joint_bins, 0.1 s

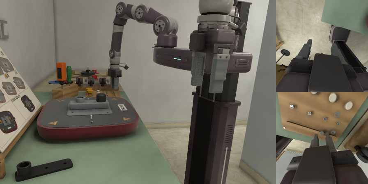R joints 65 64 3 103 0 10 -83, 224 -534 859, 0 0 -100, 31 -95 0, 26. L joints 43 11 26 112 0 31 -51, 297 406 1069, 0 0 -100, -14 -99 0, 68. Torso joints 822. Base. Camera 641 777 1156, -40 -89 -23, -91 40 4

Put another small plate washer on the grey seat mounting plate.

128 132 129 126 128 126 128 70 128 128 128 128 128 128 128 184 128 128 128 128
